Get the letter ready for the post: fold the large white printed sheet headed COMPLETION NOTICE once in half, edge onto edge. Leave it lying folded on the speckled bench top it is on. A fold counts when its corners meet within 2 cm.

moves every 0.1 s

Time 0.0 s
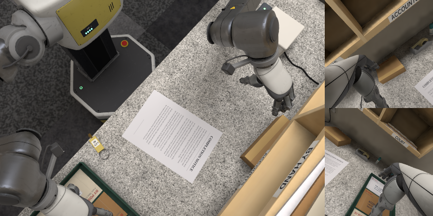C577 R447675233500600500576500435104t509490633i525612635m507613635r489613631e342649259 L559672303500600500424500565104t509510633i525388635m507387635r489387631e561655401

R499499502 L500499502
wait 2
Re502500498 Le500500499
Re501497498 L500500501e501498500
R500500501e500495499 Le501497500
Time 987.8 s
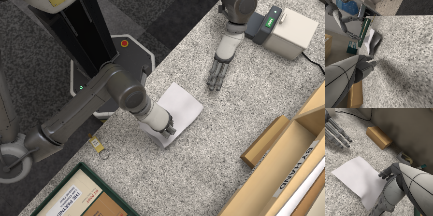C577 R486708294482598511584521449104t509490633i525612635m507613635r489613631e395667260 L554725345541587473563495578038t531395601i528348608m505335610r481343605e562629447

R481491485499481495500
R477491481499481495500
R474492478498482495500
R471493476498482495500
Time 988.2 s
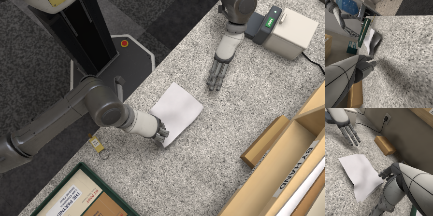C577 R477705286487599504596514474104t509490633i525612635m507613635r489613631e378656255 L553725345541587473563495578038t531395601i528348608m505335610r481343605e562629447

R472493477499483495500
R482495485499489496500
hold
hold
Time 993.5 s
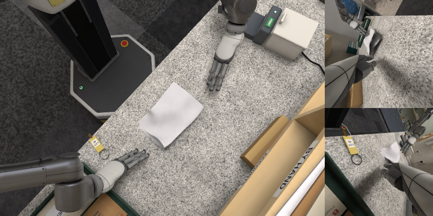C577 R462726244527591468555513582036t530605601i528652609m505663614r481657605e366623247 L553725345541587473563494578038t531395601i528348608m505335610r481343605e562629447

R523498482
R523498483
R522499483
R522499482
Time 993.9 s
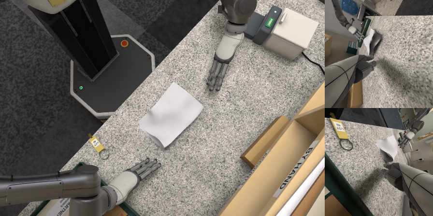C577 R472726236527591468555513582036t530605601i528652609m505663614r481657605e374627246 L553725345541587473563494578038t531395601i528348608m505335610r481343605e562629447

R522498482
R523498483
R522499483e525510499
R520499484e526508499
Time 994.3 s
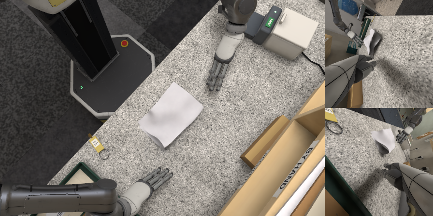C577 R481726228527591468555513582036t530605601i528652609m505663614r481657605e383631245 L553725345541587473563494578038t531395601i528348608m505335610r481343605e562629447

R513498490
R504499497
hold
hold
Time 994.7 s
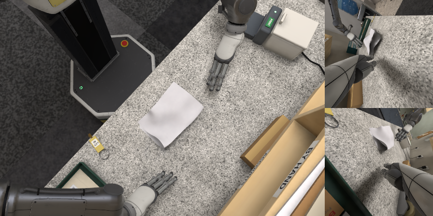C577 R484726226527591468555513582036t530605601i528652609m505663614r481657605e387632245 L553725345541587473563494578038t531395601i528348608m505335610r481343605e562629447

hold
R500499501
R499499502 L496494501501500499500
R497499503 L490483501502500498500e505480490
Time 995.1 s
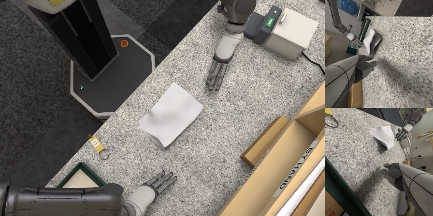C577 R484726227527591468555513582036t530605601i528652609m505663614r481657605e387632245 L552723345541587474563493578038t531395601i528348608m505335610r481343605e562628447

R494499504 L485476499503500498500e506473486
R493499504 L483476497503500498500e506472483
R493499505 L482481495503500498500
R494499505 L482487493503500498500
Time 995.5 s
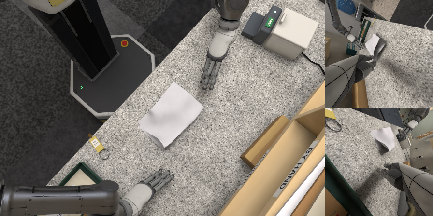C577 R481726228527591468555513582036t530605601i528652609m505663614r481657605e385631245 L545714344544587478563488577038t531395601i528348608m505335610r481343605e564618441

R495499505 L481492490502500498500
R495499505 L478496485502500498500
R494499505 L476497481501500498500
R494499504 L474498479501500498500
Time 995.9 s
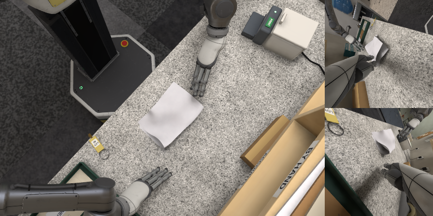C577 R479726230527591468555513582036t530605601i528652609m505663614r481657605e383630245 L537713337547586480562484577038t531395601i528348608m505335610r481343605e565617431

R494499505 L477498481
R495498505 L482499485500501498500
R495498506 L488501490
R495498506 L493506495
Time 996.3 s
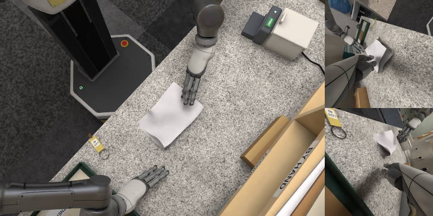C577 R477726231527591468555513582036t530605601i528652609m505663614r481657605e380629245 L530713330548585480562483576038t531395601i528348608m505335610r481343605e565619420

R495499506 L496510497500500500500
R495499505 L498514498
R494499505 L498515498
R494499505 L498515500e498511495
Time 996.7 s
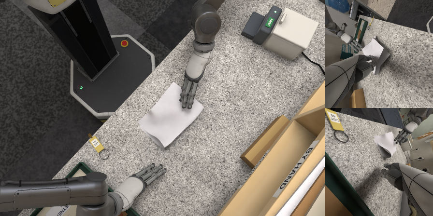C577 R474726233527591468555513582036t530605601i528652609m505663614r481657605e378629245 L529720329548585480562482576038t531395601i528348608m505335610r481343605e564625418

R494499505 L498512501e498509496
R495499505 L500510501
R495499506 L500509501
R495499506 L500508502
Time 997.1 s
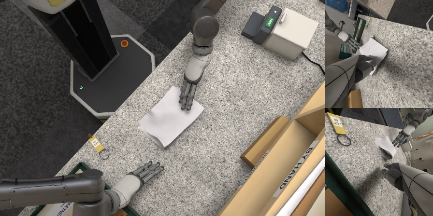C577 R472726235527591468555513582036t530605601i528652609m505663614r481657605e376628245 L529724329548585480562482576038t531395601i528348608m505335610r481343605e563628417

R494499505 L500507501
R495499505 L500506501
R496499504 L499505501
R498498503
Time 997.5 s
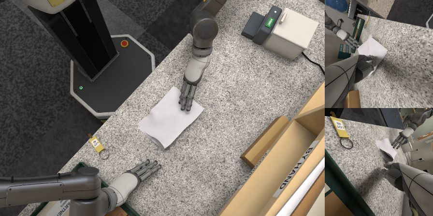C577 R470726236527591468555513582036t530605601i528652609m505663614r481657605e374627246 L529727329548585480562482576038t531395601i528348608m505335610r481343605e563631418

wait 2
R500499501
hold
L500499502
L501499502
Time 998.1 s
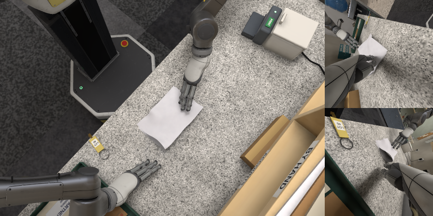C577 R470726236527591468555513582036t530605601i528652609m505663614r481657605e374627246 L529727329548585480562482576038t531395601i528348608m505335610r481343605e563631418

hold
L500499502
hold
hold
L500501501
